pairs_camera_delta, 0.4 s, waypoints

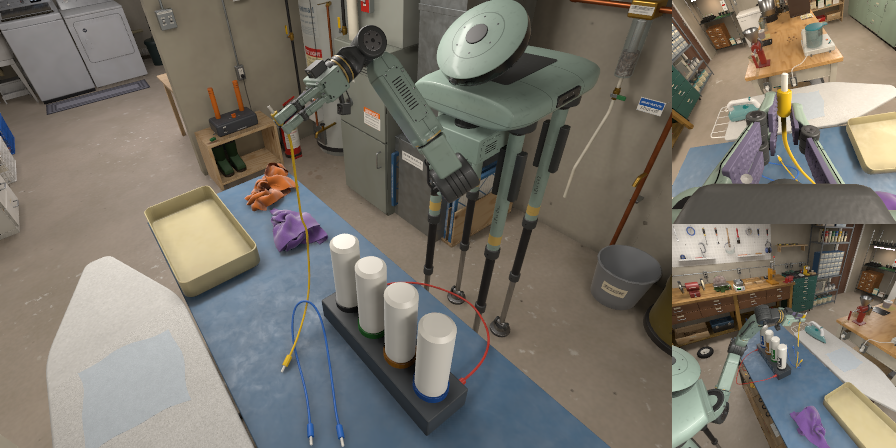R -107 -216 831, -71 68 -15, -49 -33 81, 13. Base. Camera 922, -9 -77 -64

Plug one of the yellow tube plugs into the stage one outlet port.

position x=-41 y=-51 z=-93 rotation rx=-15.0 ry=-6.0 rz=+8.7 grip=-13 | base forward=+0 left=+0 turn_left=+0.0
